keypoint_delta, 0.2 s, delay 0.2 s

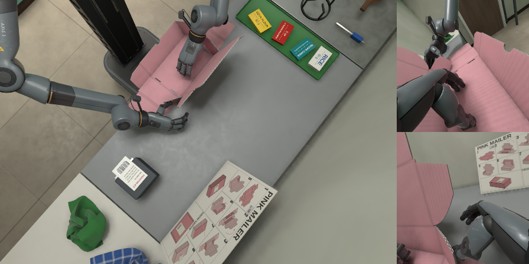R -79 963 219, 53 60 60, 75 0 -66, 63, tips 17 7 123, 27 86 125, 6 87 124, -16 87 121. L -42 993 432, 1 100 -1, 47 1 88, 69, tips 17 -4 123, 27 -90 125, 6 -90 124, -16 -90 121. Base. Camera 1011, 1 99 13, 100 -1 0

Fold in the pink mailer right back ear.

R496506506500491514518492490t500491500i500504500m500504500r500504500 L501510500497498498501500506t501497501i500501500m500496501r500500500 B500500500
